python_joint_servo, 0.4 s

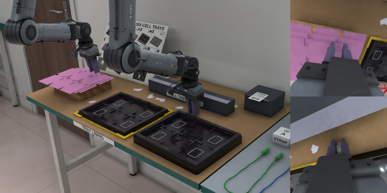R joints -14 1 -4 87 5 -65 9, 349 -235 14, 14 -2 -99, -16 -99 0, 17. L joints -31 -10 17 114 -12 -69 -8, 268 299 101, 20 0 -98, 0 -100 0, 24. Torso joints 652. Base. Camera -727 -1087 732, 62 66 -42, 70 -71 -7
right.servo_j([-0.250, 0.017, -0.074, 1.515, 0.080, -1.128, 0.164])
right.gripper.move(0.017)
left.servo_j([-0.548, -0.179, 0.296, 1.983, -0.207, -1.208, -0.145])
left.gripper.move(0.024)
torso.move(0.652)
base.move(0.000, 0.000, 0.000)

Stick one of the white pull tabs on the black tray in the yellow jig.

right.servo_j([-0.267, 0.020, -0.073, 1.565, 0.081, -1.161, 0.162])
right.gripper.move(0.027)
left.servo_j([-0.548, -0.178, 0.295, 1.983, -0.206, -1.208, -0.144])
